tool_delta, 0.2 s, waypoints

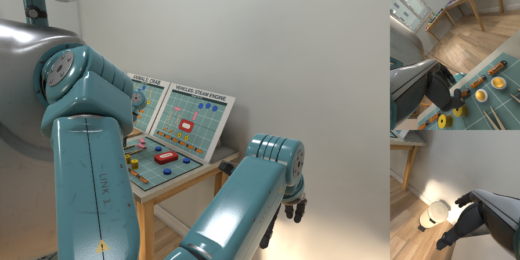R 188 357 423, 0 100 0, 71 0 70, 96, tips 15 -12 123, 21 106 124, 4 106 125. L -300 444 935, 0 100 0, 70 0 71, 11, tips 17 -29 107, 18 -65 108, 6 -44 74. Base. Camera 1242, 2 34 94, 100 -4 0

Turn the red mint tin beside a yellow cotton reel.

R500501500500500500500 L500500495500500499520t501516515i500479516m499490529 B500500500
